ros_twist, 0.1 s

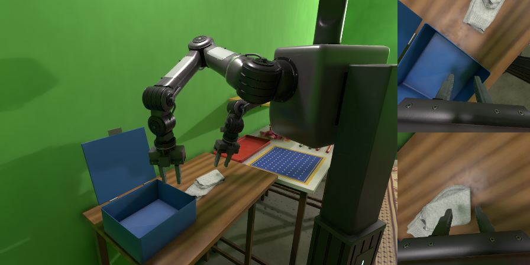R 420 122 893, 18 19 -96, -4 -98 -21, 46. L 237 430 981, 3 -11 -99, -54 -84 8, 40. Base. Camera -412 636 1372, 86 -41 -31, -43 -90 -1

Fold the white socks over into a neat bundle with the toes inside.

right_twist: {linear: {x: 0.004, y: 0.000, z: -0.018}, angular: {x: 0.00, y: 0.00, z: 0.00}}
right_gripper: {position: 0.046}
left_twist: {linear: {x: 0.000, y: 0.000, z: 0.000}, angular: {x: 0.00, y: 0.00, z: 0.00}}
left_gripper: {position: 0.040}
cmd_vel: {linear: {x: 0.000, y: 0.000}, angular: {z: 0.00}}
